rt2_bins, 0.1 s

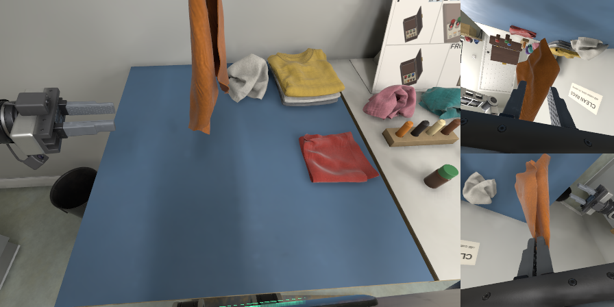R 452 -22 510, 38 41 -83, -73 68 1, 2. L 419 189 250, 20 -96 -21, 98 21 0, 35. Base. Head -5 55. Camera 112 -6 546, 57 -5 -82, -9 -100 0

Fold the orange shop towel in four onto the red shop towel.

0 129 128 128 131 132 121 255 127 127 128 128 128 129 174 128 128 128 128 128
